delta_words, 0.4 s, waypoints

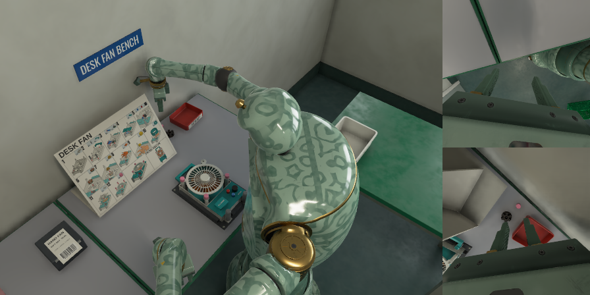R -270 1088 1180, -5 100 -1, -24 0 97, 31. L -137 1117 415, 0 100 0, 93 0 36, 70. Base. Camera 1231, 0 76 65, 100 0 0

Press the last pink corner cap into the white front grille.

R left 5 down 97 away 4 cw 23 tipleft 11 open 1 L right 0 B500500500
